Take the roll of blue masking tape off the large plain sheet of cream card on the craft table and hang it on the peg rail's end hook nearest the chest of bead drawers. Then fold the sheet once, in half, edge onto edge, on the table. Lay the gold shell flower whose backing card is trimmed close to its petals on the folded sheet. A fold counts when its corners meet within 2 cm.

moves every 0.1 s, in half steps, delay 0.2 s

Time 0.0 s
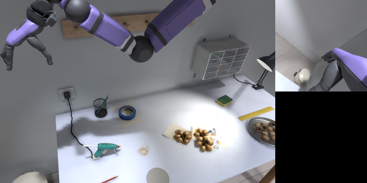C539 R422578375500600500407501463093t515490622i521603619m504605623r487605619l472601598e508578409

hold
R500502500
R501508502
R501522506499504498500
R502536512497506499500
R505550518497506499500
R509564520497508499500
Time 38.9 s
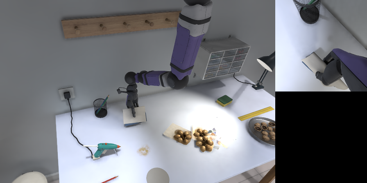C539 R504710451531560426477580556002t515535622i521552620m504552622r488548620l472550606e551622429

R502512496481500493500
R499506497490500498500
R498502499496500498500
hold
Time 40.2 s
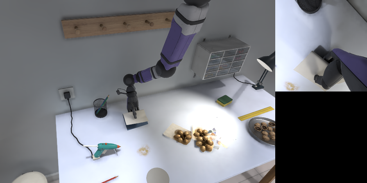C539 R505713450535540415485591538035t515521622i521571624m504572624r487569621l471572608e540619445

hold
Rt500495501i500506501m500506500r500510499l501508498
R498500504502500501500t500494501
R497500507505500503500
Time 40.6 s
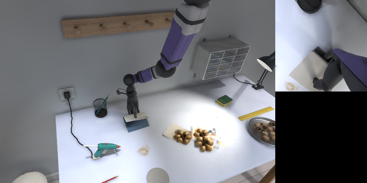C539 R505713450535540415485591538049t515516621i521579623m504579623r488579620l472581607e540619445

R493496514509500504500t500498500
R491494524514500507500
R486490535521500508500
R485488537523500508500
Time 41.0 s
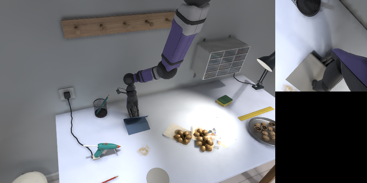C539 R504713452534546418483589542060t515510622i521585623m504585623r487586619l473586605e541619443

R484484539524500509500
R486480533528500511500
R491476518530500512500
R496472505531500515500
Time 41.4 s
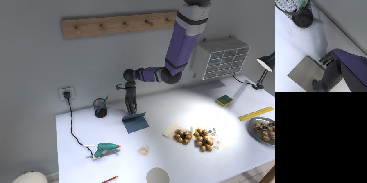C539 R501711461530562427477579557060t515510622i521585623m504585623r487586619l473587605e546621436

R499470497535500514500
R504472491537500515500t500506500i500499500m500495500r500495500l500496501
R508478484535500514500t500513500i500492500m500488500r500488500l500489502
R509486480535500514500t500512500m500488500r500488500
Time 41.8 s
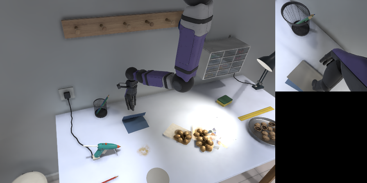C539 R499705463522580445470559574059t515510622i521585623m504585623r487586619l473586605e557622422

R508492475535500514500i500493500m500487500r500488500l500492502
R511494472535500514500i500495500m500487500r500488500l500490501
R510496474532500513500t500502500i500491500m500492500r500489500l500490501
R511498476528502511500t500503500i500489500m500494500r500495500l500494500
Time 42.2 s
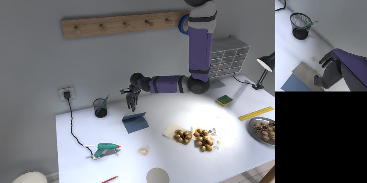C539 R501703459513594468464534587036t515523622i521577623m504570623r487571619l473575607e574619417

R508498479526502510500t500511500i500490500r500496500
R508500479524500509500t500503499i500495499l500499500
R506500483521500508500t501509498i500492499m500497499l500496500
R504498486514500507500t500503500i500497500m500499500
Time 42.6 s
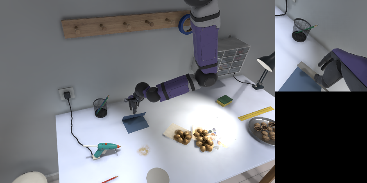C539 R503702455504599489463511592020t515529622i521565623m504562623r487563619l472567608e584617427

R502500490509500504500t501508498i500495499m500497499r500495500l500492500
Rt502517494i499491498m501494498r500494500l500493500
Rt499500500i500501500m500501500r500501500l500501500
Rl501503500
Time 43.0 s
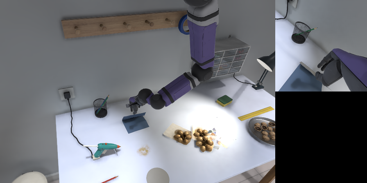C539 R504702454500600500463500593009t516536621i521559622m504559623r487559619l472561608e582616438

Rl501502500
Rt500497502r500501500l500501500
R498506499500498500500
R497516496
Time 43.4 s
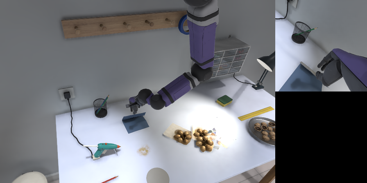C539 R504702454500600500463500593011t515535621i521561622m504561623r487561619l473562608e582617438

R498532490500496500500
R496546485500494500500
R498554481500492500500
R500554480500492500500
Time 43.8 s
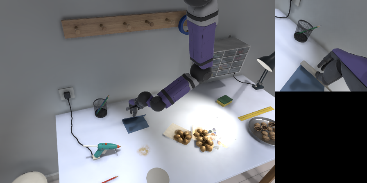C539 R503707452500600500460500592011t515535622i521561622m504561623r487561619l473562608e581617438

R505548485
R502538490500498500500
R502524496
R501514498i500499500
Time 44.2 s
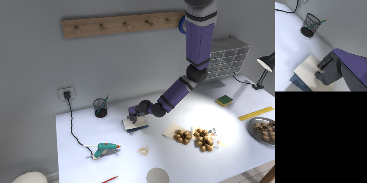C539 R503718449500600500456500590011t515535622i521561622m504561623r487561619l472562608e576618437

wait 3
R502502501
R502504501m501500501
R503504499
R503504495
